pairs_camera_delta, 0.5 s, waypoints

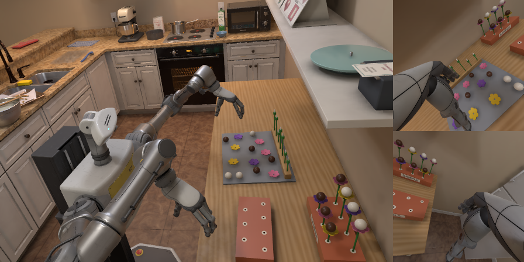R -6 259 867, 11 84 53, 84 21 -51, 104, tips 9 -10 133, 25 112 135, 7 113 135, -11 113 131. L 158 -78 1451, 11 84 53, -97 -4 26, 104, tips 9 10 133, 25 -112 135, 7 -113 135, -11 -113 131. Base. Camera 1776, -11 -84 -53

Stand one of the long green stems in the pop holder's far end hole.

R: position x=+8 y=+1 z=+2 rotation rx=+0.0 ry=-0.2 rz=+0.3 index index_x=+0 index_y=+0 index_z=+0 | L: position x=+7 y=+2 z=+3 rotation rx=-0.1 ry=-0.1 rz=+0.2 | base forward=-31 left=-2 turn_left=-3.6
